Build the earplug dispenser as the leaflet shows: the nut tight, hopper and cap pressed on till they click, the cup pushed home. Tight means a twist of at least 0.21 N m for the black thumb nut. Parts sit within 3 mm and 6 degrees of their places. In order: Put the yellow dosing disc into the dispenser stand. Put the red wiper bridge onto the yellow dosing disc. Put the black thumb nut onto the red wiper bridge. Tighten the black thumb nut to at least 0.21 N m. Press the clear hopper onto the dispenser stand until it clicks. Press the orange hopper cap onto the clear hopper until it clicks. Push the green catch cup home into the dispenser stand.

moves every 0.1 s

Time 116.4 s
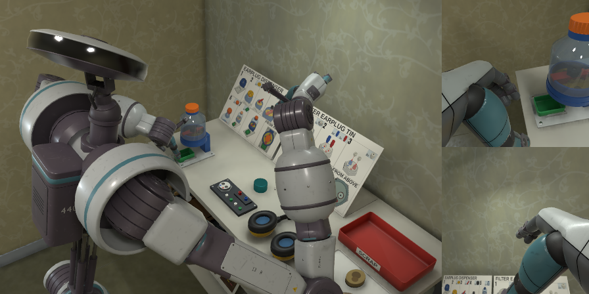C536 R558659544488555583580456541119t521486652i530630654m506630655e555732416 L449766618528593525567500426066t521485653i534398655m509399655e345696614

L500475488500496501500
L501485493499497500500
hold
hold
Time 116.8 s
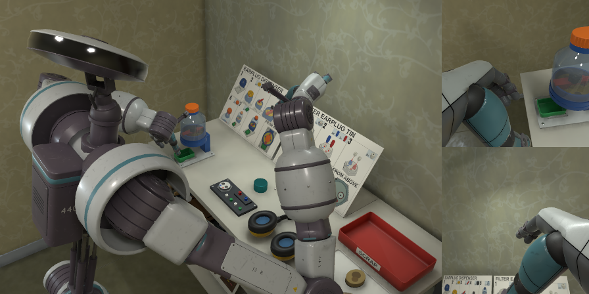C536 R558659544488555583580456541119t521486652i530630654m506630655e555732416 L449761616527593526569499428066t521485653i534398655m509399655e347695615

hold
hold
hold
hold
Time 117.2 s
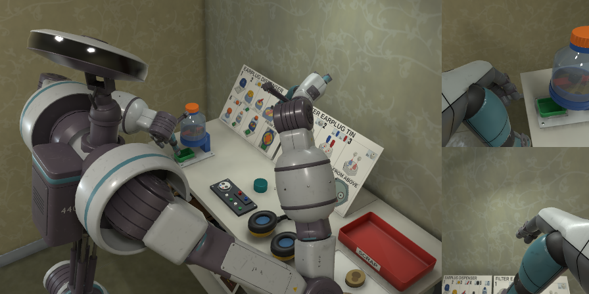C536 R558659544488555583580456541119t521486652i530630654m506630655e555732416 L449761616527593525569499428066t521485653i534398655m509399655e347695615

hold
hold
